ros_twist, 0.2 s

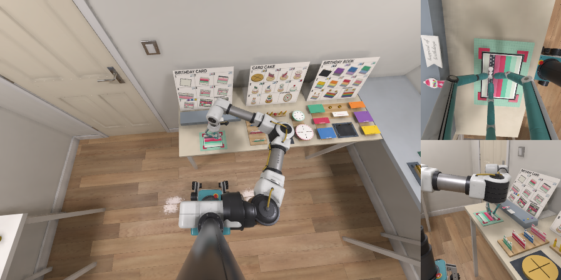R 513 -33 33, 1 0 -100, -93 37 0, 18, tips 0 -15 199, 13 8 199, -15 9 200. Base. Camera 112 -6 984, 36 0 -93, -2 -100 0

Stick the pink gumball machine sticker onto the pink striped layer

twist: {linear: {x: 0.015, y: -0.068, z: -0.003}, angular: {x: 0.00, y: 0.00, z: 0.00}}
gripper: {position: 0.019}
thumb: {thumb_x: 0.000, thumb_y: 0.000, thumb_z: 0.000}
index: {index_x: 0.000, index_y: 0.000, index_z: 0.000}
middle: {middle_x: 0.000, middle_y: 0.000, middle_z: 0.000}
cmd_vel: {linear: {x: 0.000, y: 0.000}, angular: {z: 0.00}}
